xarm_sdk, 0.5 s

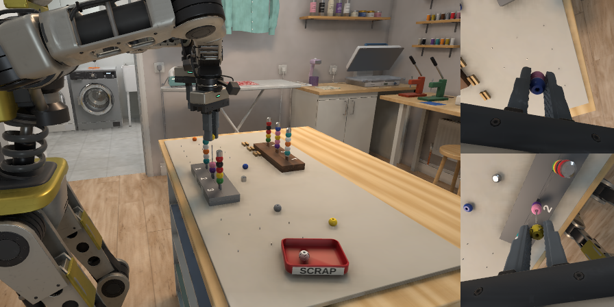R 419 -20 975, 0 0 -100, -76 -66 0, 17. L 418 200 1016, 0 0 -100, -82 57 0, 18. Base. Camera 228 -818 1213, 28 90 -33, 96 -29 0
right.set_servo_cartesian([418.9, -20.1, 975.3, -179.9, 0.0, -49.1])
right.set_gripper_position(133)
left.set_servo_cartesian([418.0, 199.6, 1016.2, 179.7, 0.0, -124.9])
left.set_gripper_position(136)
base.move(0.0, 0.0, 0.0)

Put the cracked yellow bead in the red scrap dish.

right.set_servo_cartesian([426.1, -44.0, 1006.0, -179.8, -0.1, -46.3])
right.set_gripper_position(0)
left.set_servo_cartesian([418.1, 199.6, 1016.1, 179.8, 0.0, -124.9])
left.set_gripper_position(0)
